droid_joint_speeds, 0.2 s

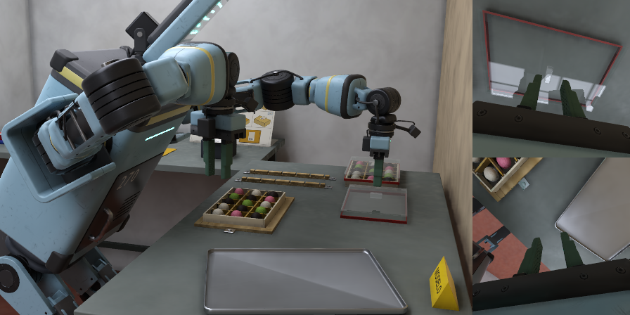R joints 150 42 -92 126 -62 92 18, 367 -153 172, 0 0 -100, 91 -41 0, 32. L joints 135 24 -111 50 -71 87 23, 677 264 73, 0 0 -100, 0 -100 0, 32. Torso joints 346. Base. Camera 717 -1263 458, -26 94 -22, 96 27 1

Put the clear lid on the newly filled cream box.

[0.00, 0.00, 0.00, 0.00, 0.00, 0.00, 0.00, 0.71, -0.05, 0.07, -0.01, 0.10, -0.03, -0.08, 0.03, 0.71, 0.000, 0.000, 0.000, 0.00]
